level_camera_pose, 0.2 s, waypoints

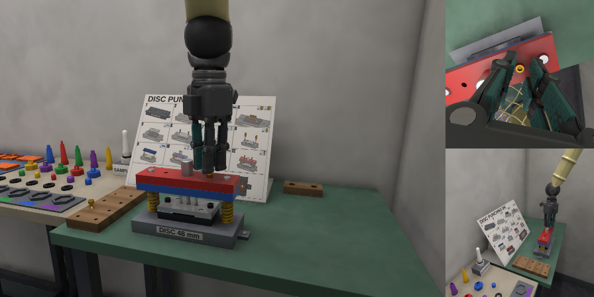R -26 158 524, -1 100 -1, 59 -1 -81, 20. Base. Camera 1114, 0 24 97, 100 0 0
R493539381499600499559499419020 B500500500

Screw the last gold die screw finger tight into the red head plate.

R493532381499600498560499420020
